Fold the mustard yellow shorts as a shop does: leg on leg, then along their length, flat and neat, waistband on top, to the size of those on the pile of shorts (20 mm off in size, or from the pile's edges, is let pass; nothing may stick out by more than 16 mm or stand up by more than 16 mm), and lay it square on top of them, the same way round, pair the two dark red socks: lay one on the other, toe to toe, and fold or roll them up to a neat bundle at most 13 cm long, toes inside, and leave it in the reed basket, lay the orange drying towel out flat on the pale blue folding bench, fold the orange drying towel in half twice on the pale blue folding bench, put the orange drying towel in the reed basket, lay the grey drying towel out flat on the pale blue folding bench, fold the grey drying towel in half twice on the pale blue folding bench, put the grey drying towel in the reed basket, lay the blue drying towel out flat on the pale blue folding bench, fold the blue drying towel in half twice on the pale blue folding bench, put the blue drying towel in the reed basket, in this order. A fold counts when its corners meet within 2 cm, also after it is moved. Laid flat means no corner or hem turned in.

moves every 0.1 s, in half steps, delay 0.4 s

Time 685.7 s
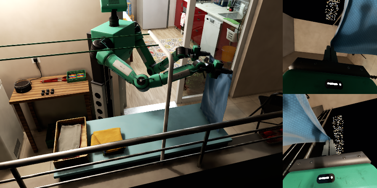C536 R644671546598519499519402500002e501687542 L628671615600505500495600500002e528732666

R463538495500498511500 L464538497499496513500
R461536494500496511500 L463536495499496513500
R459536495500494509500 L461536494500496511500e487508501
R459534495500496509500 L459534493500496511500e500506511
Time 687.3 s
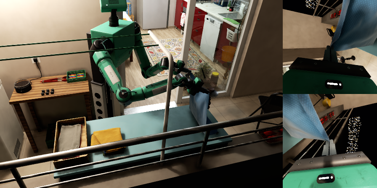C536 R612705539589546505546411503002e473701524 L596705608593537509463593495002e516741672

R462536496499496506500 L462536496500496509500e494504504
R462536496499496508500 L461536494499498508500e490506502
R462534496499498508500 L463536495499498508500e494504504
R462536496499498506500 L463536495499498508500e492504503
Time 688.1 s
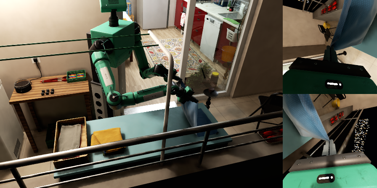C536 R595722535583556508555417506002e459705518 L579722605587548513452588493002e512744675

R492506503499500502500 Le506498501
L498502504
hold
hold
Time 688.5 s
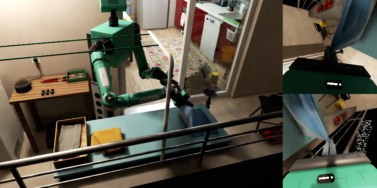C536 R589729534581558510558419507002e452705516 L572729603584552514448585492002e510745676

hold
hold
L500496504
R501496503
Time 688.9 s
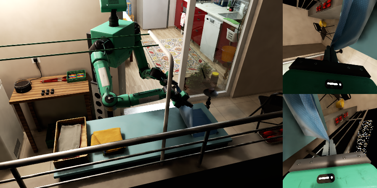C536 R588730534580559510559419507002e451705516 L572730603584553514448585491002e510745676

hold
hold
hold
hold
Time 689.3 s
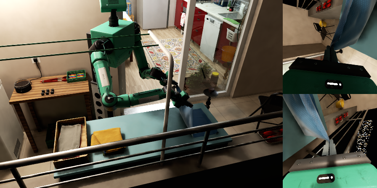C536 R588729534580559510558419507002e451705516 L572729603584553514448585491002e510745676

hold
hold
hold
hold
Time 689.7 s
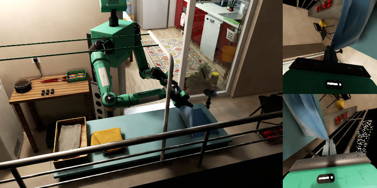C536 R588729534580559510558419507002e452705516 L572729603584553514448585491002e510745676

hold
R500498504 L500498504
R503498508 L501498507 B500500498
R506498511500498500500 L501500512500498500500 B500500496
R509496515 L502500514 B500500494
R512496518500498500500 L503498517500496500500 B500500493
R514498524500496500500 L506496520 B500500491
R516498527500494500500 L507498523500496500500 B500500489
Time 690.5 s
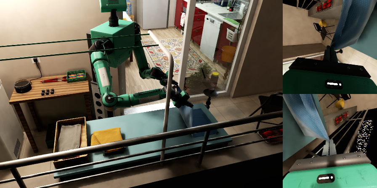C536 R589729534580559510558419507002e452706516 L572729603584553513448585491002e510745677

R519498530 L508498527500494500500 B500500487
R523498532498494499500 L509498530500494500500 B501500486
R526498536498494499500 L511498534500494500500 B501500485
R527498538500494500500 L512500536500492500500 B500500483
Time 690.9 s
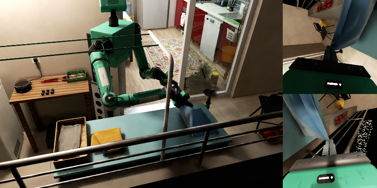C536 R589729534580559510558419507002e452706517 L572729603584553514448585491002e511746677

R529498543500492500500 L512500538499492502500 B500500481
R531494544500492500500 L511496540500492500500 B500500481
R534496548500492500500 L514496541500492500500 B500499480
R535498549500492500500 L515500544500492500500 B500499479
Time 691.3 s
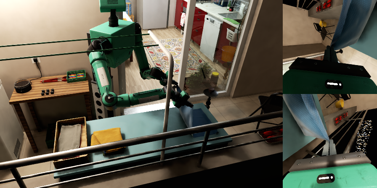C536 R589729533580559510558419508002e452706519 L572729603584553514448585491002e513746676

R535498549500492500500 L515498544500490500500 B501500478
R536498551500492500500 L516498547500490500500 B501500477
R537498554500490500500 L516498547500490500500e513502525 B501500477
R537496554498490499500 L516498547500490500500e513502525 B500500477
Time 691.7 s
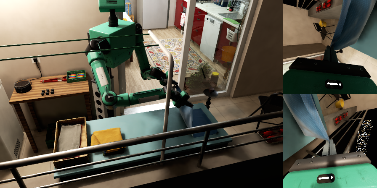C536 R588729534580559510558419507002e451707521 L572729603584553514448585491002e514748676

R538496552498492499500 L516498549500490500500e509504524 B500500476
R539498555500492500500 L516498549500490500500 B500500476
R537498554500490500500 L516498547500490500500 B501500476
R538498552499490502500 L516498547500492500500 B501500476
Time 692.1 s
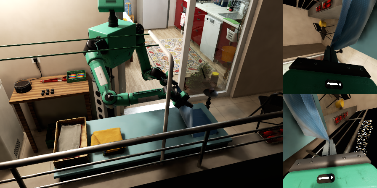C536 R588730533580559510558419507002e451707524 L572729603584553514448585491002e517748675

R539496550500490500500 L515500546500492500500 B500500477
R537496549500492500500 L515498544500490500500 B500499478
R533498550500492500500 L515498544500490500500 B500499478
R532498547500492500500 L513498541500492500500 B501500478
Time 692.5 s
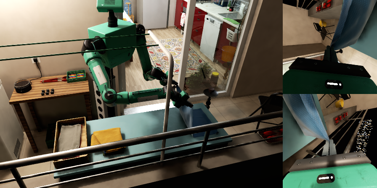C536 R588729533580559510558419507002e450706528 L572729603584553514448585491002e520749675

R533498545500492500500 L513498541500492500500 B500500479
R533496543500492500500 L513498539500492500500 B500500481
R529498539498494499500 L512498536500492500500 B500500482
R525496537498494499500 L510498533500494500500 B501500483
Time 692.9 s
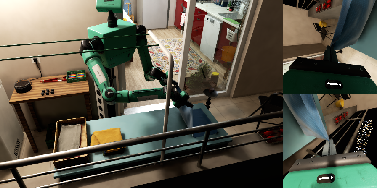C536 R588729533580559510559419507002e450705531 L572729603584553513447585491002e521750674

R524498535500494500500 L509498530500494500500 B501500484
R522498529500494500500 L510498526500494500500 B500500486
R518498528500496500500 L509498524500494500500 B500500488
R515496524500496500500 L505498522 B500500489
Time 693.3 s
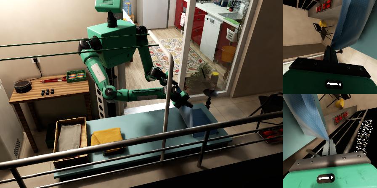C536 R588729533580559509558419507002e450704535 L572729603584553513447585491002e523751674

R513496521500496500500 L504498519500496500500 B500500491
R509498515 L504498515 B500500493
R506498511500498500500 L501498512500498500500 B500500494
R505498509 B500500496
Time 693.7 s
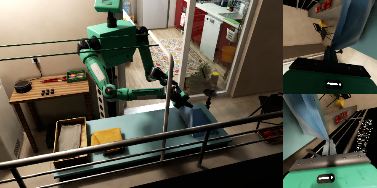C536 R588729532580559509559419507002e450704537 L572729602584553513447585492002e524751673

L498498504
R498496504
hold
hold
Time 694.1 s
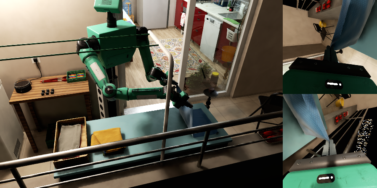C536 R587729532580559509559419507002e450703539 L572729602584553513447585492002e525752673

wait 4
R489506500 L489506500e474506495
R478518499497498501500 L479518497499500502500e446512494
R467528496 L467526496499498502500e431514493
R459532493497498501500 L459532495499498502500e425512495
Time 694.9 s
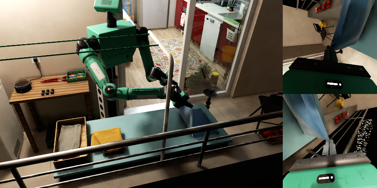C536 R588729532580559509559419507002e450703539 L572729602584553513447585492002e525752673

R458536492497498503500 L457536494e423510496
R461536494497498503500 L459538493499498502500e423506496
R461538494497496503500 L461538494498498504500e423502496
R461536494495496502500 L461536494500500504500e425498497
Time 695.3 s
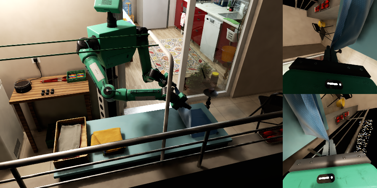C536 R583734532580560509559420508002e445707537 L567734602583555513446584491002e511754673

R459538495 L460538496500500504500e426496498
R459536493497498501500 L460536496498498504500e447496501
R461536494497496503500 L460538496498498504500
R463536495495496502500 L461538494498498504500
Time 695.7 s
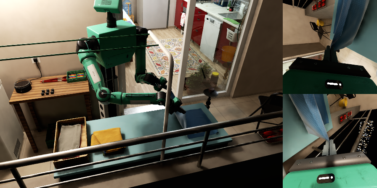C536 R575741530579561509560421512002e439710536 L559742600582556514445583490002e498755673

R463538495495498502500 L462538496498498504500
R461538494495498502500 L460536496500498504500e494500504
R461534494495496502500 L460538496500498504500e501500503
R461538494497496503500 L463538495498498505500e503500503
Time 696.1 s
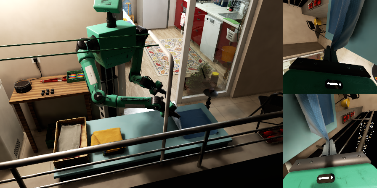C536 R567750528578562509561422515002e431714535 L551750598580558515443581489002e486755674

R461538494497496503500 L461536494498498505500e499500502
R461536494495496502500 L461538494499498506500e503500499
R462536496494496504500 L461538494499498506500e499500497
R461536494494498504500 L463536495498498504500e501500498
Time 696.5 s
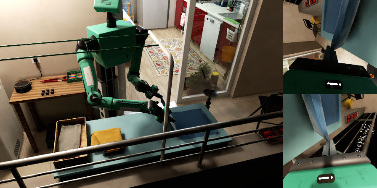C536 R558759526577564508562424519002e424717535 L542759597578560516441580488002e483754676

R463536495495498502500 L462536496498498504500e496500498
R460536496 L462536496e490498498
R460536496497500501500 L461538494498500504500e495498496
R461536494496500500500 L461536494498500504500e500500496
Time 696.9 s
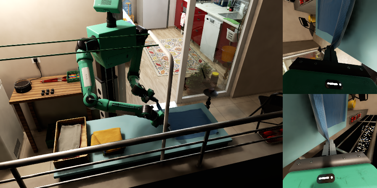C536 R550768524575566508563426524002e417719535 L534767595576563517438577486002e482754677

R463536495 L463536495500500504500e502500495
R463536495497502501500 L461538494500500504500e499500493
R461536494497502501500 L463536495498500505500e505500494
R462534496496500500500 L463536495e512500492
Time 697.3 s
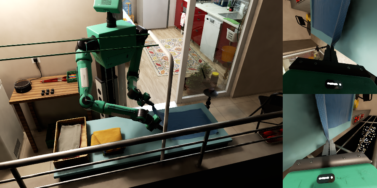C536 R541776522574567506563427526002e410721535 L525776594574565517437576485002e481754677

R462536496495500502500 L463538495498500504500e505500489
R465538495 L463538495499500506500e505500489
R466538494497500503500 L465538495e510500487
R466538494 L468540494498500504500e506498487
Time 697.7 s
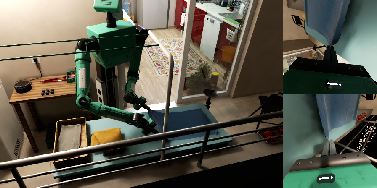C536 R533784521574567504564428528002e403723536 L517784592572567517435574485002e482754676

R468540494498500504500 L468542494498500505500e504500486
R469540495498502504500 L468540494e509500484
R478530499498502504500 L477530497498500504500e508500488
R487518501 L489520500498500504500
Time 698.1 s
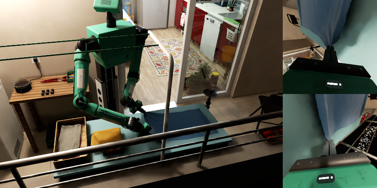C536 R525793519573568502565430530002e398725538 L509793590570569516433572485002e483754674

R496508500499500502500
L498502504
hold
hold
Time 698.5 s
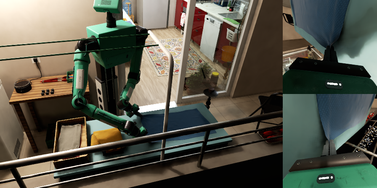C536 R518802518572570501566431530002e396727539 L502802589569571516431571484002e484754671

hold
hold
Le528502491
L502498501e556502483
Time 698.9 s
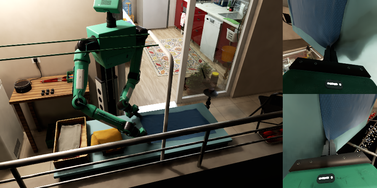C536 R518803517571570501567432530002e396727539 L502803589568572515430570484002e484754671

Le564500480
L501500503e557498479
R495498502 L497500503e537498481
R491496500 L492498499e516498483
R486496496 L486498496500500500500e501498483
